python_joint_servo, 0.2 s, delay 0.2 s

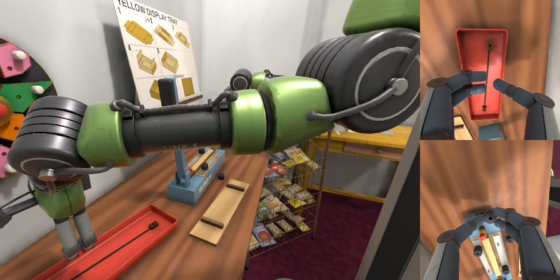R joints -6 -5 99 -11 -58 -162, 484 -196 97, -6 0 -100, -98 17 6, 15, tips 0 -17 145, 12 14 146, -12 14 146. L joints 25 15 70 36 -57 121, 589 389 78, 7 -2 -100, 93 -35 7, 9, tips 0 14 129, 12 -13 131, -12 -13 131. Torso joints 826. Base. Camera 274 569 382, 31 -88 -35, -94 -34 2
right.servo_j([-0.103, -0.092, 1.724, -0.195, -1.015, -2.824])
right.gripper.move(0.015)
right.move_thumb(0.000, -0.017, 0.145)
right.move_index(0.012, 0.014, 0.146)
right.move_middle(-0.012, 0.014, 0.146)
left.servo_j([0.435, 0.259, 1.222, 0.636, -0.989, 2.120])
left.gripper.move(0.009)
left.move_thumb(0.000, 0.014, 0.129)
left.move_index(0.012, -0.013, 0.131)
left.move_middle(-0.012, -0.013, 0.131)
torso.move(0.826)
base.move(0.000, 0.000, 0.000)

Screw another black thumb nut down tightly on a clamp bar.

right.servo_j([-0.256, -0.006, 1.726, -0.186, -1.100, -2.847])
right.gripper.move(0.000)
right.move_thumb(0.000, -0.011, 0.143)
right.move_index(0.012, 0.010, 0.145)
right.move_middle(-0.012, 0.009, 0.144)
left.move_index(0.012, -0.012, 0.130)
left.move_middle(-0.012, -0.012, 0.130)
